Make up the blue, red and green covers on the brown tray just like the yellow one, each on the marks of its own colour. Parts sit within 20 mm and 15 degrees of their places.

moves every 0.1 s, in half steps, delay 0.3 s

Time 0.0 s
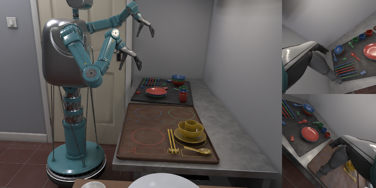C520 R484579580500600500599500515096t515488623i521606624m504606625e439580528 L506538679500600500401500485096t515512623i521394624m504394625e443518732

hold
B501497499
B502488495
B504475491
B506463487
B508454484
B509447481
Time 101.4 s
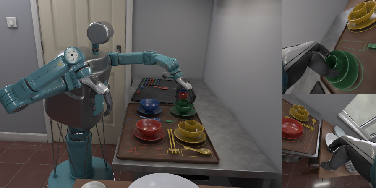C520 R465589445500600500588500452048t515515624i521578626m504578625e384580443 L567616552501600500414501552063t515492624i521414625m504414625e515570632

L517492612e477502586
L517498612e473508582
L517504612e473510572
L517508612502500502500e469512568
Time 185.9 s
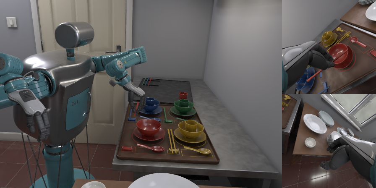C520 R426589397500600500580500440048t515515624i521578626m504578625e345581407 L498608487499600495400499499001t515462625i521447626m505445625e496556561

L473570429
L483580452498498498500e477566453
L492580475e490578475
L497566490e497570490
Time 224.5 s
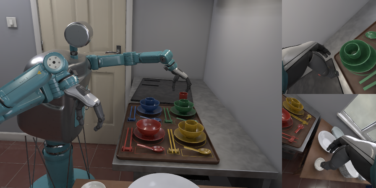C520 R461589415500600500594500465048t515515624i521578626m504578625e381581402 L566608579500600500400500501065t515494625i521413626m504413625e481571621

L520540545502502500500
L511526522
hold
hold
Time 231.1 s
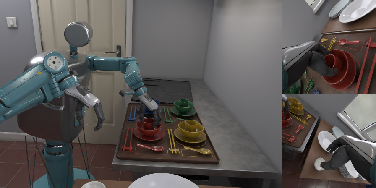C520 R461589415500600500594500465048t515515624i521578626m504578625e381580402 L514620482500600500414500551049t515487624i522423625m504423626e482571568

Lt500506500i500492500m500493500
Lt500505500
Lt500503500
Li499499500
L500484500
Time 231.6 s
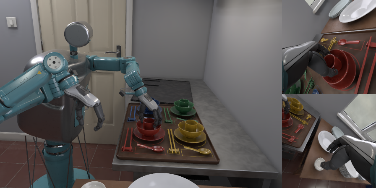C520 R461589415500600500594500465048t515515624i521578626m504578625e381580402 L514620482500600500414500551056t515490624i522419626m504419626e482571568

L500454500
L499426504
L499406510t500499500e494442503
L498408532t500505500i500494500m500494500e498436528
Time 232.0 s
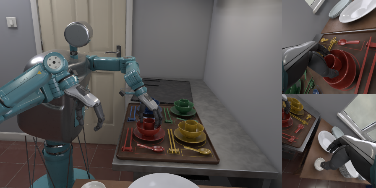C520 R461589415500600500594500465048t515515624i521578626m504578625e381580402 L514619482500600500414500551064t515493624i521414626m504415626e482571568

L494424564t500511500i500488500m500488500e506444563
L490446590t500513500i500487500m500487500e508452592
L489462603
L486478607
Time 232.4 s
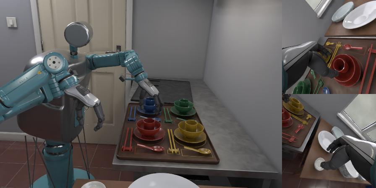C520 R461589415500600500594500465048t515515624i521578626m504578625e381581402 L514601485501600500414501551065t515493624i521413626m504413626e482560570

L488488609
L488494611e492500608
L488498611e484502605
L488500611e476506608
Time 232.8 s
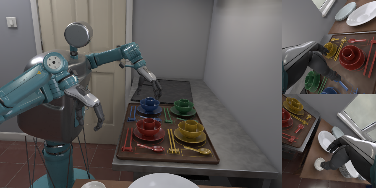C520 R461589415500600500594500465048t515515624i521578626m504578625e381581402 L511592506501600500414501552091t515506624i521400626m504401626e483553591

L488502611
L488502609
L488500609
L488500609
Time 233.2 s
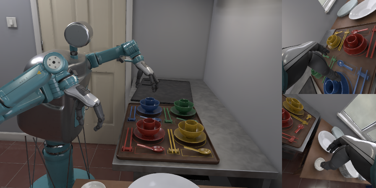C520 R461589415500600500594500465048t515515624i521578626m504578625e381581402 L509591529501600500414501551091t515506624i521400626m504401626e480554615

L486500609e438516589
L488500609e430518586
L488500609e425524579
L488500609e420528574
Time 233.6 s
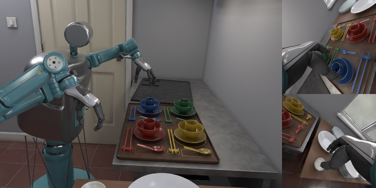C520 R461589415500600500594500465048t515515624i521578626m504578625e381581402 L506591553501600500414501552091t515506624i521400626m504401626e471559636

L488500609e417526564
L488500609e414524555
L488500607
L489500599
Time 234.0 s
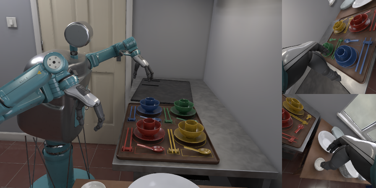C520 R461589415500600500594500465048t515515624i521578626m504578625e381581402 L503591576501600500414501552091t515506624i521400626m504401626e454563654

L491500586
L494500560
L496500528
hold
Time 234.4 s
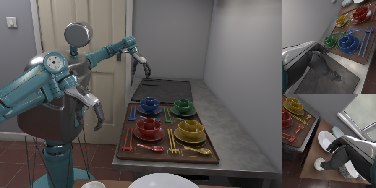C520 R461589415500600500594500465048t515515624i521578626m504578625e381581402 L500591598501600500414501552091t515506624i521400626m504401626e436569664

hold
hold
hold
hold
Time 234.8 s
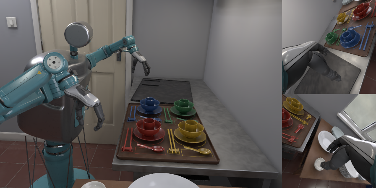C520 R461589415500600500594500465048t515515624i521578626m504578625e381581402 L500591606501600500414500552091t515506624i521400626m504401626e431570666

hold
hold
hold
hold
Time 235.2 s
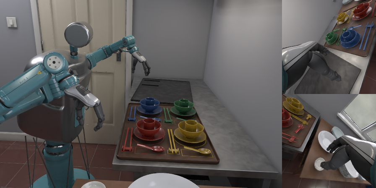C520 R461589415500600500594500465048t515515624i521578626m504578625e381581402 L500592606500600500414500552091t515506624i521400626m504401626e431570666

hold
hold
hold
hold
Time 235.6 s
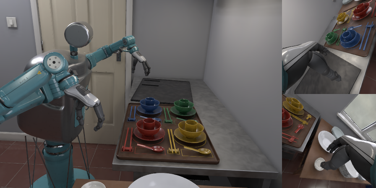C520 R461589415500600500594500465048t515515624i521578626m504578625e381581402 L500592606500600500414500551091t515506624i521400626m504401626e431570666

done
